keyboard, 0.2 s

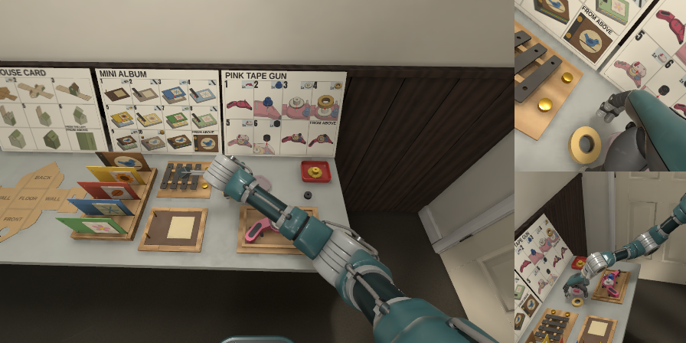R -94 637 443, 0 100 -1, 2 1 100, 70, tips 15 4 124, 24 89 125, 6 90 125, -10 41 66, -21 39 59. Base. Head 0 52. Camera 684, 0 79 61, 100 0 0

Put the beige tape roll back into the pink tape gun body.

> f1 x1
